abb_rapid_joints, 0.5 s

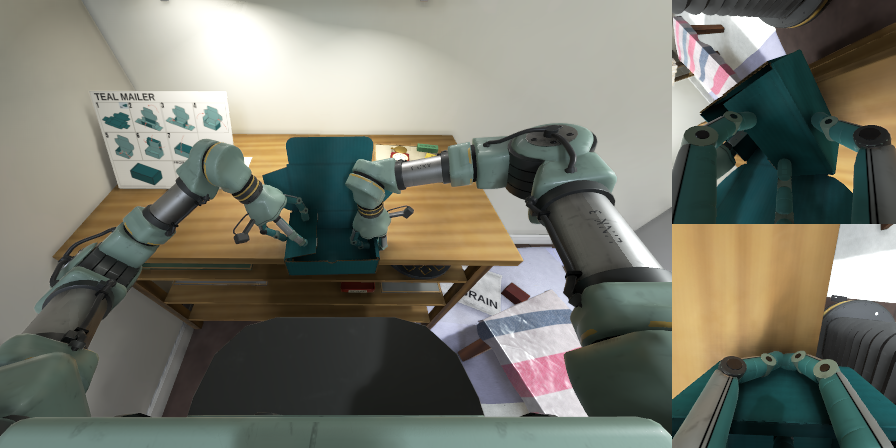R joints 91 19 -113 95 -122 92 75, 487 -106 12, 1 -17 -99, -91 41 -8, 2, tips 0 -8 144, 2 1 143, -15 8 138. L joints 53 35 -46 108 -134 110 114, 473 100 93, 1 -50 -87, -2 87 -50, 71, tips 0 43 147, 38 -22 147, -38 -21 146. Torso joints 357. Base. Head 0 50. Camera 100 1 567, 64 0 -77, 0 -100 0
T_ROB_R: MoveAbsJ [90.7,18.9,-112.9,95.4,-121.6,91.7,74.5], vmax, fine, tool0;
T_ROB_R: g_MoveTo 2.2;
T_ROB_R: Set_thumb [0.0,-8.1,144.0];
T_ROB_R: Set_index [1.9,0.8,142.8];
T_ROB_R: Set_middle [-15.3,7.7,138.4];
T_ROB_L: MoveAbsJ [52.7,35.5,-46.1,107.9,-134.1,109.8,114.5], vmax, fine, tool0;
T_ROB_L: g_MoveTo 70.7;
T_ROB_L: Set_thumb [0.0,43.4,146.6];
T_ROB_L: Set_index [37.6,-21.9,146.9];
T_ROB_L: Set_middle [-37.8,-21.0,146.5];
Set_torso [356.8];
Set_base [0.0,0.0,0.0];
Set_head [-0.1,49.9];

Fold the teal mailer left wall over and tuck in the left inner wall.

T_ROB_R: MoveAbsJ [89.7,18.7,-113.2,94.7,-121.8,91.1,74.7], vmax, fine, tool0;
T_ROB_R: g_MoveTo 15.7;
T_ROB_R: Set_thumb [0.0,14.1,128.5];
T_ROB_R: Set_index [-26.5,-15.0,115.9];
T_ROB_R: Set_middle [-2.2,0.9,132.6];
T_ROB_L: MoveAbsJ [67.5,28.2,-67.7,104.4,-146.8,122.6,119.6], vmax, fine, tool0;
T_ROB_L: g_MoveTo 69.5;
T_ROB_L: Set_thumb [0.0,43.2,146.6];
T_ROB_L: Set_index [36.6,-21.2,145.9];
T_ROB_L: Set_middle [-37.6,-19.6,146.5];
Set_base [0.1,-0.1,0.0];
